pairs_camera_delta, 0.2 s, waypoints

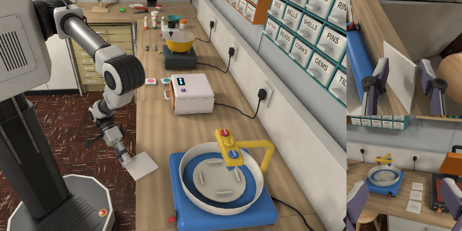R -352 82 263, 94 -13 31, 33 52 -79, 96. L -174 172 894, 50 85 -17, -35 38 86, 44. Camera 709, 3 -78 -63

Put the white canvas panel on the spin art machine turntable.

R: position x=-1 y=+0 z=+0 rotation rx=-0.1 ry=+0.0 rz=+0.0 | L: position x=+2 y=+3 z=-4 rotation rx=+0.2 ry=-0.1 rz=+0.1
